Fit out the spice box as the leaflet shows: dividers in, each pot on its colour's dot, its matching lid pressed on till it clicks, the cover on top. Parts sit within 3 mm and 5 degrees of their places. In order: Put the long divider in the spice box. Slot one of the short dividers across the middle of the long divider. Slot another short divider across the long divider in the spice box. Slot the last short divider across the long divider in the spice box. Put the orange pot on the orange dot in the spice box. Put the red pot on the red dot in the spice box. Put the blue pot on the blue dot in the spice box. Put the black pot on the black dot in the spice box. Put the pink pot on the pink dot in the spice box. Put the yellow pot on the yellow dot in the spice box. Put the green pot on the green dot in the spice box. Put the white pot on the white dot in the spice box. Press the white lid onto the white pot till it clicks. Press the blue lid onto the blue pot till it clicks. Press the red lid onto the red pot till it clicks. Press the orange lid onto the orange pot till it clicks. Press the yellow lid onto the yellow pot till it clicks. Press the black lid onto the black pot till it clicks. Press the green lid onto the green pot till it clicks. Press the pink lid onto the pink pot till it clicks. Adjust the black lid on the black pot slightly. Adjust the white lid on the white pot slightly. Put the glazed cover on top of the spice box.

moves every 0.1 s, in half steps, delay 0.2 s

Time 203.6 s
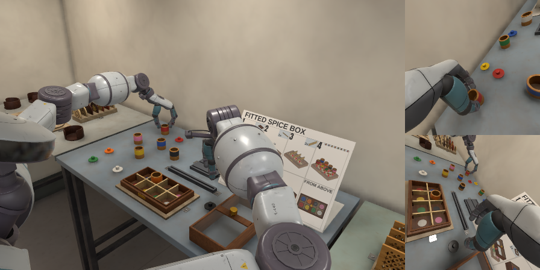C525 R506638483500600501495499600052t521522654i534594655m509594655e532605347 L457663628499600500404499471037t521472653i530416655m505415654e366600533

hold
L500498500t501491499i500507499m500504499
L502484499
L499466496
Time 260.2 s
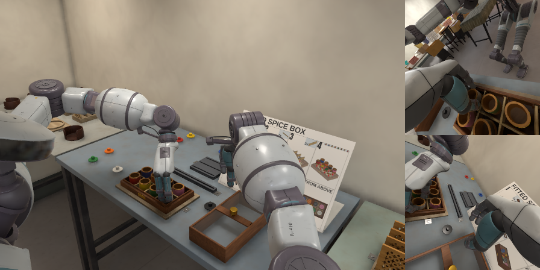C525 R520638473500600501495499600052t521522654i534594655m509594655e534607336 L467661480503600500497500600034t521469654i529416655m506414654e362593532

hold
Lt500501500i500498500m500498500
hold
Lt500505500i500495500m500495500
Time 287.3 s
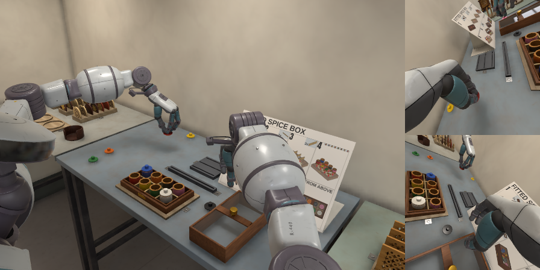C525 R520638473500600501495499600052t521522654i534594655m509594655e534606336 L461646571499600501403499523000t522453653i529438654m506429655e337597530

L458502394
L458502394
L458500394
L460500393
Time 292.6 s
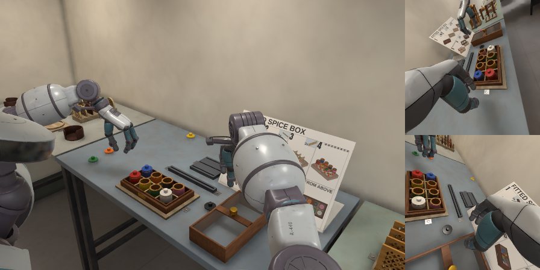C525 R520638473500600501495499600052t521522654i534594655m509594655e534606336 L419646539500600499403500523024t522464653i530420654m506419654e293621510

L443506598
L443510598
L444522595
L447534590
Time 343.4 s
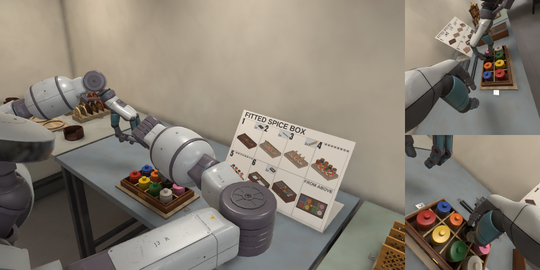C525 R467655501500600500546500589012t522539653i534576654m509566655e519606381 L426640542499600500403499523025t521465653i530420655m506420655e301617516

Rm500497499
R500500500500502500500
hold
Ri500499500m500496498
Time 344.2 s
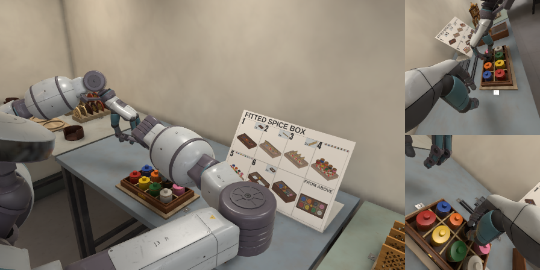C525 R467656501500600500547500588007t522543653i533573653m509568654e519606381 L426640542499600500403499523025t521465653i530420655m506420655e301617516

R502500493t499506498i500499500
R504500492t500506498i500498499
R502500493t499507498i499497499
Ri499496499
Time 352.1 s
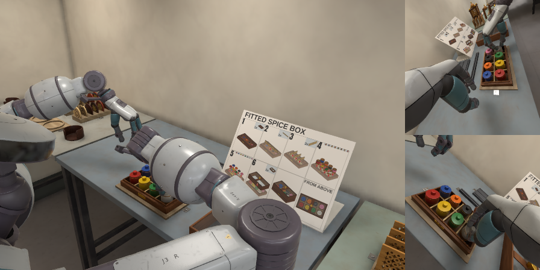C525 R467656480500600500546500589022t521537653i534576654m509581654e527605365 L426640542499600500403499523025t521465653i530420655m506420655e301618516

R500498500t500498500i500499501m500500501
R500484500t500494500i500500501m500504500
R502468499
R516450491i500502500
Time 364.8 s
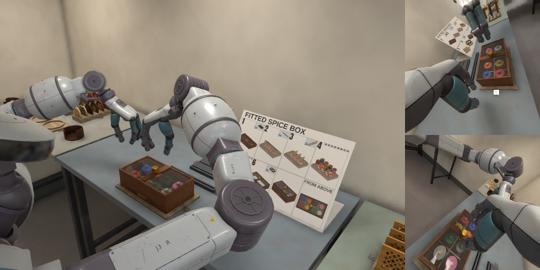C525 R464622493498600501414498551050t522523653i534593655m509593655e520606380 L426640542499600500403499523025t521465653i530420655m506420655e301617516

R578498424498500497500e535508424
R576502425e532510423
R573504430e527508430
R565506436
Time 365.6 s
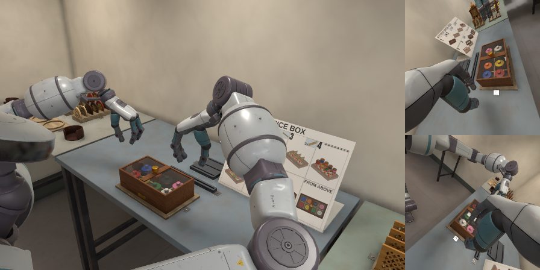C525 R491620466500600501414499551050t522523653i534593655m509593655e531609354 L426640541499600500403499523025t521465653i530420655m506420655e301617516

hold
hold
hold
hold
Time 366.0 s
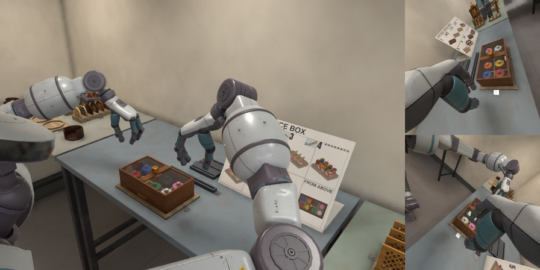C525 R493621465500600500414500551050t522523653i534593655m509593655e531609353 L426640542499600500403499523025t521465653i530420655m506420655e301617516

hold
hold
hold
hold
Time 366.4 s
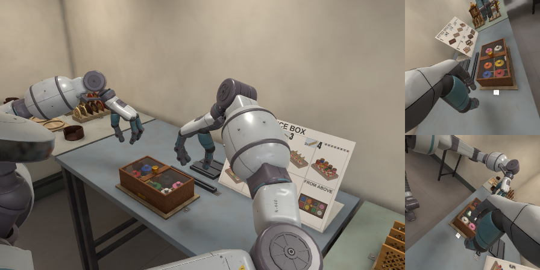C525 R493621465500600500414500551050t522523653i534593655m509593655e531609354 L426640542499600500403499523025t521465653i530420655m506420655e301617516

hold
hold
hold
hold
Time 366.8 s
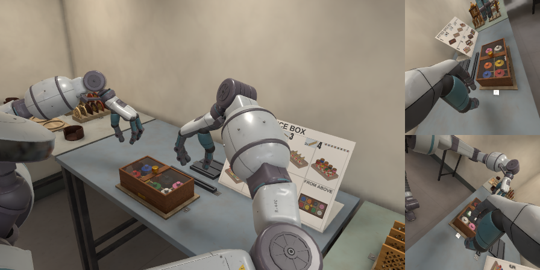C525 R493621465500600500414500551050t522523653i534593655m509593655e531609354 L426640542499600500403499523025t521465653i530420655m506420655e301617516

done
